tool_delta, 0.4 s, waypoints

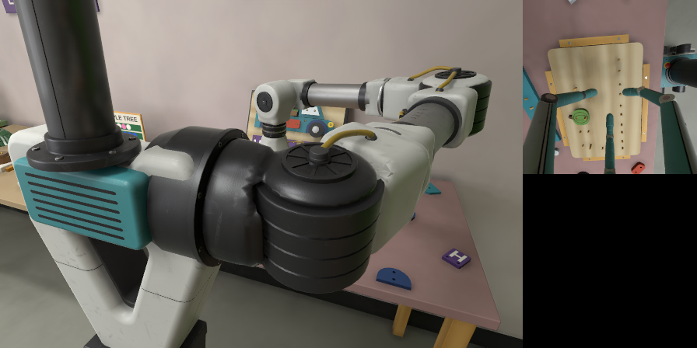R 29 469 715, 0 100 0, -82 0 -57, 57, tips 0 -35 199, 31 17 199, -30 17 199. Base. Camera 546, -1 47 88, 100 1 0

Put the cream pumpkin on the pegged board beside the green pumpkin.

R496502500500500500501t500501500i500500500m500501500 B522569509
